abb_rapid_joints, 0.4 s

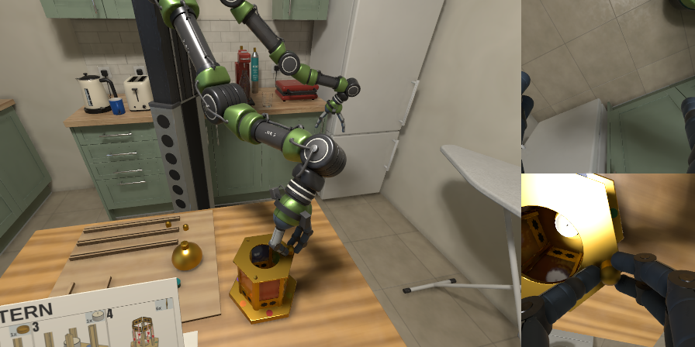R joints 30 33 59 -39 -96 -85, 547 -566 1020, 2 0 -100, 61 79 1, 9, tips 0 -14 144, 12 11 146, -12 12 146. L joints 18 37 41 -13 -116 -19, 568 399 953, 0 0 -100, -100 0 0, 126, tips 0 75 145, 12 -74 147, -12 -74 147. Torso joints 821. Base. Camera 601 -964 1484, -26 80 -54, 95 31 1
T_ROB_R: MoveAbsJ [29.9,33.3,58.9,-39.1,-96.1,-84.9], vmax, fine, tool0;
T_ROB_R: g_MoveTo 8.9;
T_ROB_R: Set_thumb [0.0,-14.2,144.4];
T_ROB_R: Set_index [11.5,11.2,145.6];
T_ROB_R: Set_middle [-11.5,12.4,145.8];
T_ROB_L: MoveAbsJ [17.8,37.2,40.5,-12.7,-115.7,-19.4], vmax, fine, tool0;
T_ROB_L: g_MoveTo 126.1;
T_ROB_L: Set_thumb [0.0,75.2,145.4];
T_ROB_L: Set_index [11.5,-74.1,146.5];
T_ROB_L: Set_middle [-11.5,-74.1,146.5];
Set_torso [821.0];
Set_base [0.0,0.0,0.0];

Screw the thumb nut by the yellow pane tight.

T_ROB_R: MoveAbsJ [31.8,44.5,39.0,-28.6,-112.0,-48.0], vmax, fine, tool0;
T_ROB_R: g_MoveTo 8.2;
T_ROB_R: Set_thumb [0.0,-15.1,144.4];
T_ROB_R: Set_index [11.5,12.2,145.6];
T_ROB_R: Set_middle [-11.5,13.3,145.8];
Set_base [0.0,-0.1,0.0];
